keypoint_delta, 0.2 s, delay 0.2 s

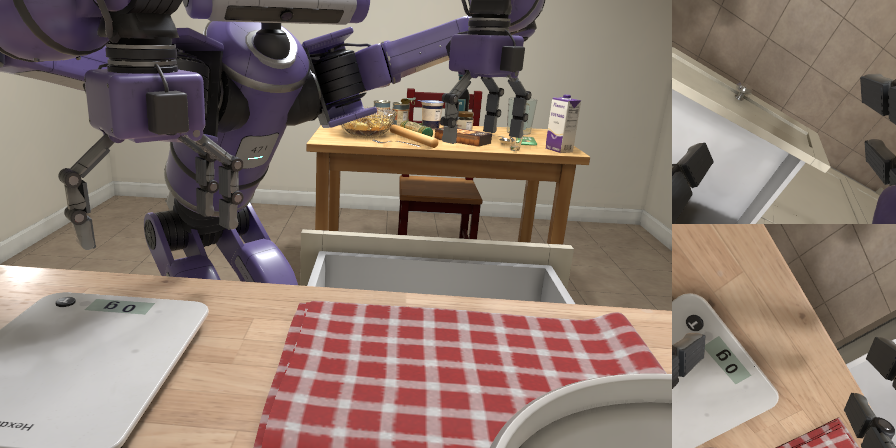R -182 212 571, 0 100 0, 77 0 63, 128. L 239 175 960, 0 100 0, 78 0 63, 128. Camera 1191, 1 33 95, 100 -3 0

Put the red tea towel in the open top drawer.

R519500494527500530472500471 L501500504
